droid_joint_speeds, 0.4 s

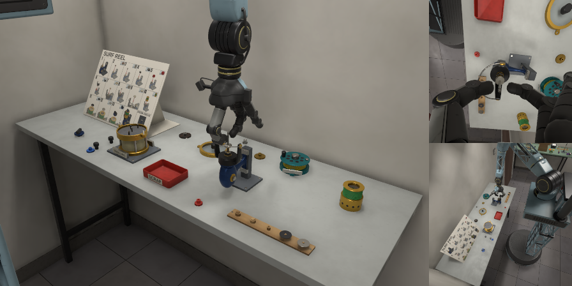R joints 34 62 4 113 -37 6 2, 532 -273 177, 0 0 -100, 100 5 0, 24, tips 0 -25 158, 30 124 157, 0 22 160, -30 120 161. Torso joints 873. Base. Camera -221 -830 619, 70 56 -44, 63 -78 0

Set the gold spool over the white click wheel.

[0.01, -0.04, 0.02, 0.03, 0.00, 0.02, -0.01, 0.77, 0.000, -0.016, 0.000, 0.000, 0.000, 0.000, 0.000, 0.017, 0.000, 0.000, 0.001, 0.000, 0.000, 0.000, 0.000, 0.000]
